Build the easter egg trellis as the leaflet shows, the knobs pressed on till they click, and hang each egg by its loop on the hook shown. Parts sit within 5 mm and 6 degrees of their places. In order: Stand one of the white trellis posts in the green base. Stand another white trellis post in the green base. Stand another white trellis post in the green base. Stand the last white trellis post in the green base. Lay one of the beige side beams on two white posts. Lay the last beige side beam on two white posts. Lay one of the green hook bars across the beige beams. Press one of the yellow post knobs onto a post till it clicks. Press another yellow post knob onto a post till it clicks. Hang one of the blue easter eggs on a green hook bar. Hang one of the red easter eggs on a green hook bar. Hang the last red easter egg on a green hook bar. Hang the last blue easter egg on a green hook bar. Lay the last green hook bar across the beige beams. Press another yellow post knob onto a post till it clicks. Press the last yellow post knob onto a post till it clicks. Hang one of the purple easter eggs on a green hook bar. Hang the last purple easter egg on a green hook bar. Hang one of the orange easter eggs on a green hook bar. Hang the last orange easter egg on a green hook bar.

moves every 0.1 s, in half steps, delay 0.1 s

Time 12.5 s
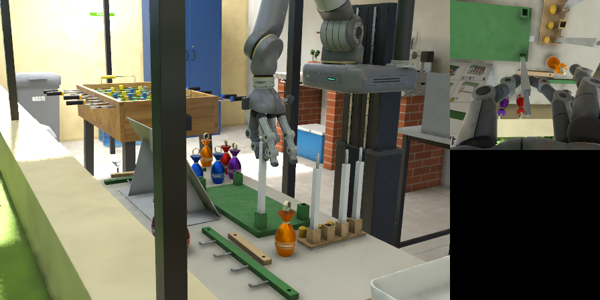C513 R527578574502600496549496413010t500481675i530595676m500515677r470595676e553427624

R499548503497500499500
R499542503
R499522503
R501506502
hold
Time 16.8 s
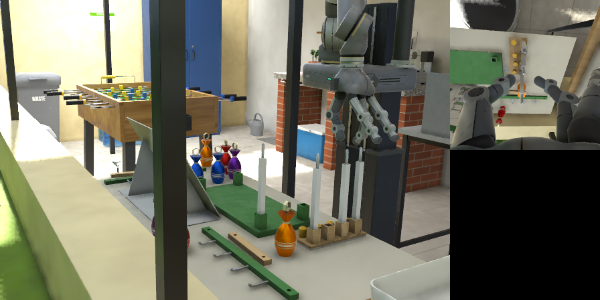C513 R582563567502600496550496413037t500469676i530625657m500529678r470625657e584414626

hold
R498522501
R498546501
R499562498
R499568498
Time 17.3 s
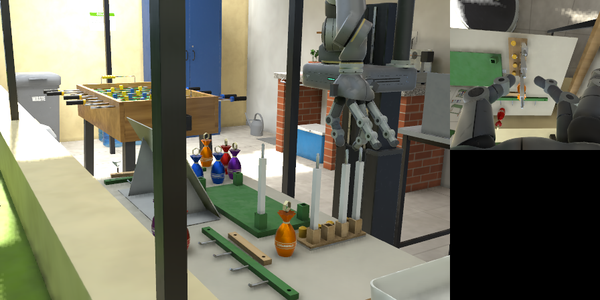C513 R582568567502600496550496413037t500469676i530625657m500529678r470625657e583416623

R501572502
R499570503
R498556501
R500538500
R501520502
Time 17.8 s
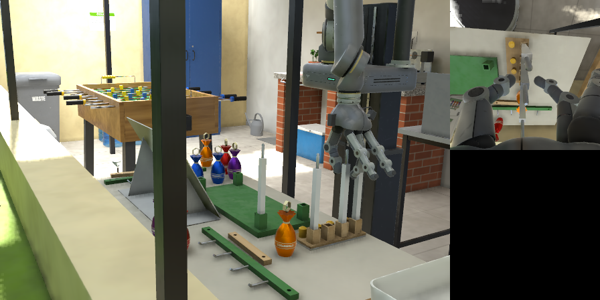C513 R582587567502600497550496413037t500469676i530625657m500529678r470625657e581427609

hold
hold
hold
Rt500508500m500492500
Rt500511500m500489500
Rt500511500m500489500
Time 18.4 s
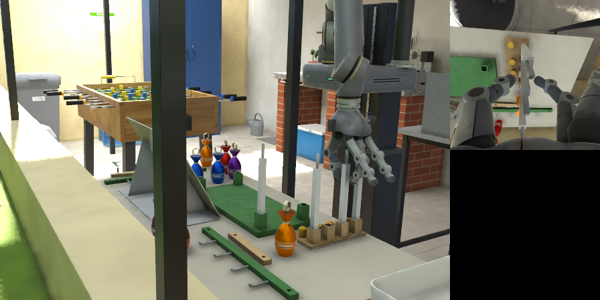C513 R582589567502600496550495413034t500470676i530625657m500528678r470625657e581429607

Rt500505500m500497500
Rt500504499i500498501m500494498r500498501
Rt500503500i500500499m500497500r500499500
Rt500504500i500501499m500496500r500501499
Rt500502499i500501500m500497499r500501500
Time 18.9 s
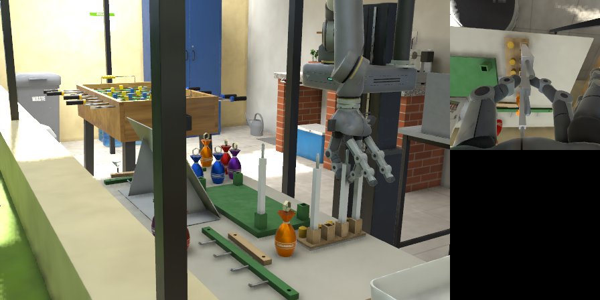C513 R582589567502600496550495413014t500480675i530623658m500517677r470623658e581429607

Rt500506497i500497503m500489495r500497503
Rt500511495i500493506m500482492r500493506
R500488500t500512495i500493506m500482492r500493506
R500468500i500492506r500492506
R500450500i500492506r500492506
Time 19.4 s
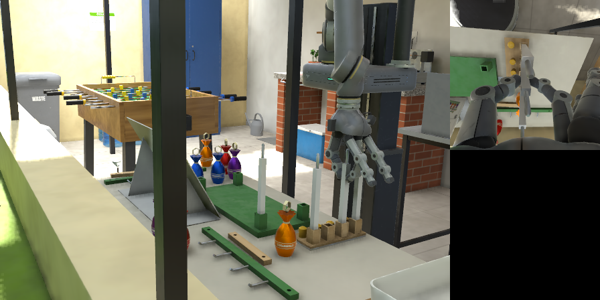C513 R582589567502600496550496413010t500481675i530619661m500515677r470619662e581428608

R499438503i500492506r500492506
R491430509i500492505r500492505
R479422523i500492505r500492505
R464428543i500492505r500492504
R450442559i500492505r500492504
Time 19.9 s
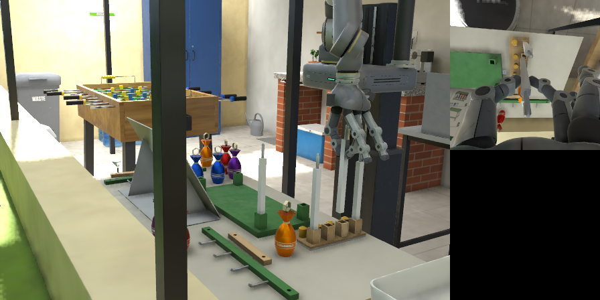C513 R580571569502600496550495414010t500482675i530607670m500515677r470607670e581417622

R440466569
R433494573502502499500r500493503
R439522568
R449542557
R465548540
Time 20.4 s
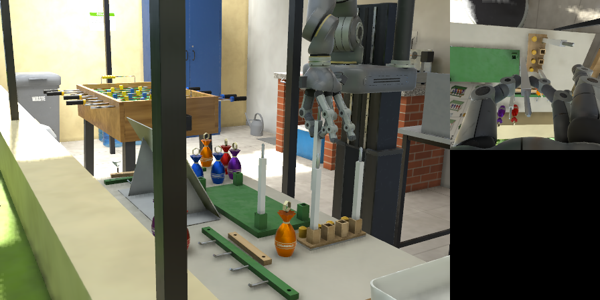C513 R564565587503600495549495413010t500482675i530599675m500515677r470596675e575410638

R483542519
R495528507
R499512503
hold
R501498502
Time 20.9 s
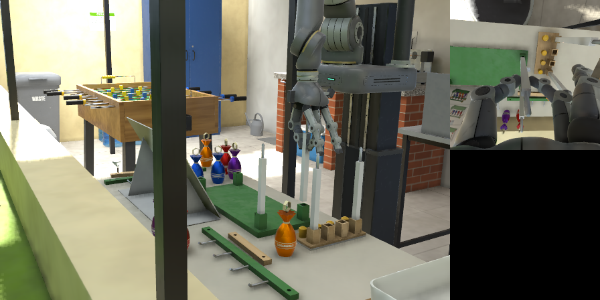C513 R559574593503600496549495413010t500482675i530599675m500515677r470595676e568414633

hold
hold
R501504497
R501508497
R502510499
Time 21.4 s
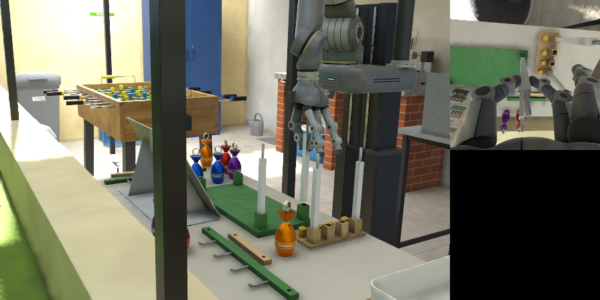C513 R559575593502600496549495413010t500482675i530599675m500515677r470595676e569414632

R500514500
R498518501
R500522500
R501534502497500499500
R499544503
